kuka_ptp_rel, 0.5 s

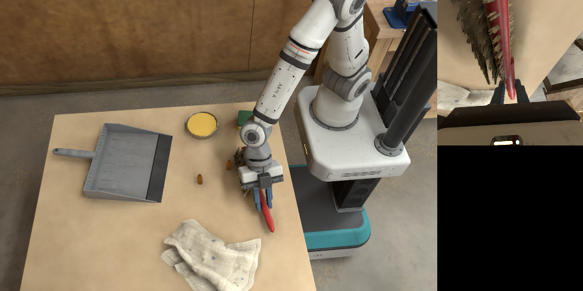R joints -35 20 132 -114 -31 57, 354 334 39, -9 52 -85, -99 -16 1, 22. Torso joints 491. Camera 521 801 1014, -5 -57 -82, -100 9 0

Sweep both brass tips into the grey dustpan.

PTP_REL {A1 3.70, A2 4.57, A3 -7.43, A4 1.56, A5 0.82, A6 5.05}
GRIP(0.0)
